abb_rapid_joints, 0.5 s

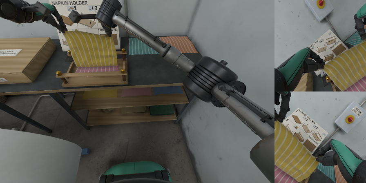R joints 79 2 -59 72 13 -69 51, 689 89 225, 41 6 -91, 90 13 42, 0, tips 15 40 125, 24 47 125, 7 50 126, -10 43 56, -22 42 51. L joints 65 51 -37 91 51 -55 19, 688 291 245, 41 -7 -91, -90 13 -42, 0, tips 15 -43 125, 25 -49 125, 9 -53 126, -10 -43 56, -22 -42 51. Torso joints 225. Base. Head -4 44. Camera 144 -6 468, 61 -5 -79, -7 -100 1
T_ROB_R: MoveAbsJ [78.9,2.1,-59.2,71.9,13.3,-69.0,51.4], vmax, fine, tool0;
T_ROB_R: g_MoveTo 0.0;
T_ROB_R: Set_thumb [15.2,39.6,125.3];
T_ROB_R: Set_index [24.4,47.1,124.7];
T_ROB_R: Set_middle [7.5,50.4,126.5];
T_ROB_R: Set_ring [-10.4,43.2,56.0];
T_ROB_R: Set_little [-21.9,41.9,51.1];
T_ROB_L: MoveAbsJ [65.1,51.4,-37.3,90.8,50.8,-54.7,18.7], vmax, fine, tool0;
T_ROB_L: g_MoveTo 0.0;
T_ROB_L: Set_thumb [14.5,-43.2,125.5];
T_ROB_L: Set_index [24.7,-49.1,125.3];
T_ROB_L: Set_middle [8.9,-52.6,126.3];
T_ROB_L: Set_ring [-10.0,-43.3,55.6];
T_ROB_L: Set_little [-21.9,-42.0,50.5];
Set_torso [225.5];
Set_base [0.0,0.0,0.0];
Set_head [-4.0,44.0];

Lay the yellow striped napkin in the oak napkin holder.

T_ROB_R: MoveAbsJ [76.4,3.1,-59.3,75.8,14.2,-72.4,51.8], vmax, fine, tool0;
T_ROB_R: Set_thumb [18.0,65.0,114.6];
T_ROB_R: Set_index [19.4,37.0,120.0];
T_ROB_R: Set_middle [4.8,37.3,119.0];
T_ROB_R: Set_ring [-10.5,43.5,55.8];
T_ROB_R: Set_little [-21.4,41.9,51.1];
T_ROB_L: MoveAbsJ [62.5,53.9,-37.2,94.3,52.3,-57.0,20.1], vmax, fine, tool0;
T_ROB_L: Set_thumb [17.0,-69.5,115.1];
T_ROB_L: Set_index [20.2,-37.6,120.2];
T_ROB_L: Set_middle [5.6,-40.3,119.7];
T_ROB_L: Set_ring [-10.1,-43.5,55.4];
T_ROB_L: Set_little [-21.6,-42.0,50.5];
Set_base [0.1,0.0,0.0];
